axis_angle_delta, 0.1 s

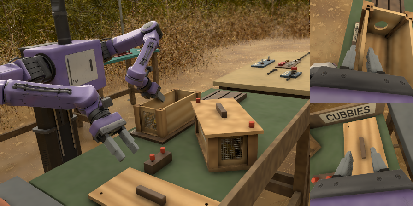R 589 -389 148, 72 -17 -67, -23 -97 1, 46. L 422 177 123, 17 70 -70, 97 -23 0, 30. Base. Camera 1011 -995 528, -44 84 -31, 89 44 -8

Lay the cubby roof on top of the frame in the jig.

right position: 2.3 -0.5 -2.7; rotation: 0.23 -0.67 -0.71 0.1
left position: 0.7 2.0 3.5; rotation: 0.95 0.30 -0.08 0.3; gripper: 3.2
base: 0.0 0.0 0.0
